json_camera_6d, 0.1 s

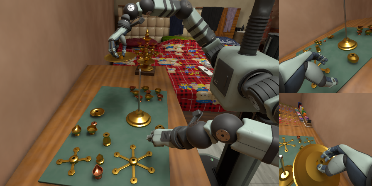R -88 -168 765, 16 96 25, -86 26 -43, 17, tips 14 24 104, 21 54 105, 5 53 105, -8 36 47. L 83 172 626, 9 51 86, 97 15 -20, 56, tips 13 -5 105, 20 -74 105, 5 -74 105, -8 -34 56. Base. Camera 547, 2 -87 -50
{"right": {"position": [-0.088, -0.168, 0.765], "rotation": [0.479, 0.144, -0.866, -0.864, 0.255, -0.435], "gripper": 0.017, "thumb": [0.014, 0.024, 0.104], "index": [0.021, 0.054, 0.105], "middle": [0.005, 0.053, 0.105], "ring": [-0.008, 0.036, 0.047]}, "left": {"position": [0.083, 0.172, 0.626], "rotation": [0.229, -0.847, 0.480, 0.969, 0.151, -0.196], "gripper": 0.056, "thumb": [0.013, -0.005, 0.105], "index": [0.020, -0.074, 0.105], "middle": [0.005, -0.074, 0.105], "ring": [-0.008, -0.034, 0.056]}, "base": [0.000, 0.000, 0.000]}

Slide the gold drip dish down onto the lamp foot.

{"right": {"position": [-0.080, -0.164, 0.761], "rotation": [0.478, 0.142, -0.867, -0.864, 0.255, -0.435], "gripper": 0.002, "thumb": [0.017, 0.046, 0.096], "index": [0.018, 0.041, 0.101], "middle": [0.005, 0.043, 0.101], "ring": [-0.008, 0.036, 0.047]}, "left": {"position": [0.083, 0.172, 0.626], "rotation": [0.228, -0.847, 0.481, 0.969, 0.150, -0.196], "gripper": 0.056, "thumb": [0.013, -0.005, 0.105], "index": [0.020, -0.074, 0.105], "middle": [0.005, -0.074, 0.105], "ring": [-0.008, -0.034, 0.055]}, "base": [0.000, 0.000, 0.000]}
